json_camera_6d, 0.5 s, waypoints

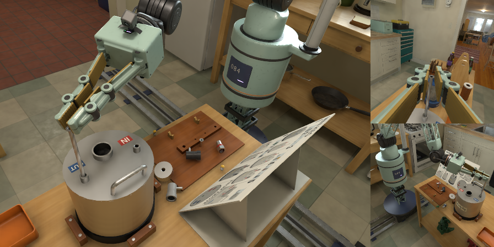R -198 -11 481, -40 76 -51, -91 -33 23, 13. Camera 720, 9 -72 -69
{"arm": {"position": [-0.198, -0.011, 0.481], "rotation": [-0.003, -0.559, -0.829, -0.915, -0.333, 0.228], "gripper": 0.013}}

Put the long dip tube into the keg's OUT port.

{"arm": {"position": [-0.207, 0.065, 0.555], "rotation": [-0.003, -0.559, -0.829, -0.915, -0.333, 0.228], "gripper": 0.000}}
